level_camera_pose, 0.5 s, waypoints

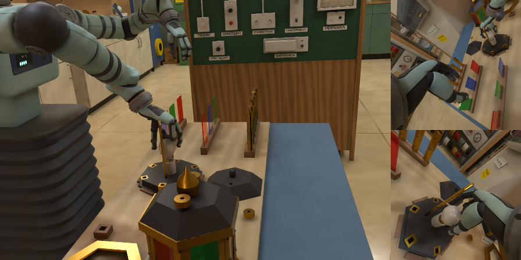R -105 375 905, 0 100 0, 93 0 -38, 29, tips -2 10 105, 27 66 106, 5 37 60. L -70 203 1240, 0 100 -1, -64 1 77, 42, tips 12 -12 105, 17 -67 106, 3 -66 105. Base. Camera 491, -3 35 94, 100 8 0
R474594476500600500593500462029t500500500i500500500m500500500 L483551560500600499436501577042t500500500i500500500m500500500 B500500500

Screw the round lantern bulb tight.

R474594476499600500593500463003t503514501i498486499 Lm500501500
